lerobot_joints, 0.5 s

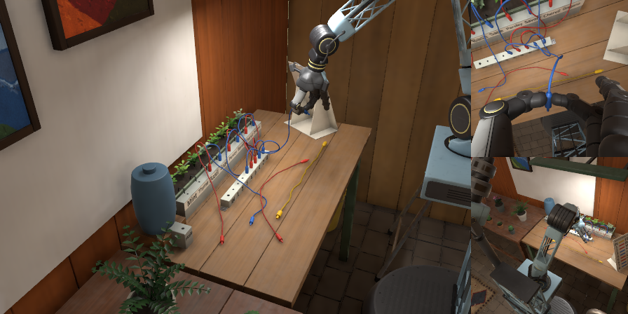R joints 54 22 63 124 142 -39 -37, 622 -15 1060, 23 -4 -97, -33 -94 -4, 4, tips 0 -16 156, 30 94 176, 0 12 159, -30 108 170. Torso joints 508. Base. Camera 168 1403 1750, 40 -76 -51, -90 -44 -3
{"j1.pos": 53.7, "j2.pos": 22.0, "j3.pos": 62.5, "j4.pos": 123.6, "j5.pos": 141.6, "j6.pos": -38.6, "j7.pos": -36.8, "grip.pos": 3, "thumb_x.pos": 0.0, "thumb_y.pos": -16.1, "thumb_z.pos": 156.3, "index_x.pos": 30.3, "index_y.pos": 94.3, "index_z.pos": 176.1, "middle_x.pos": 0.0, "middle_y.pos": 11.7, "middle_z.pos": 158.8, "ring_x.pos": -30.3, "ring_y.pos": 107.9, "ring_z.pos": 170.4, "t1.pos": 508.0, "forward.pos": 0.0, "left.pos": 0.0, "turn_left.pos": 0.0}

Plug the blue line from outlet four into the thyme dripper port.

{"j1.pos": 34.6, "j2.pos": 27.6, "j3.pos": 56.6, "j4.pos": 121.1, "j5.pos": 110.0, "j6.pos": -41.5, "j7.pos": 7.1, "grip.pos": 0, "thumb_x.pos": 0.0, "thumb_y.pos": -4.9, "thumb_z.pos": 150.0, "index_x.pos": 30.3, "index_y.pos": 94.1, "index_z.pos": 176.2, "middle_x.pos": 0.0, "middle_y.pos": -8.2, "middle_z.pos": 146.7, "ring_x.pos": -30.3, "ring_y.pos": 107.9, "ring_z.pos": 170.5, "t1.pos": 508.5, "forward.pos": 0.1, "left.pos": 0.0, "turn_left.pos": 0.0}
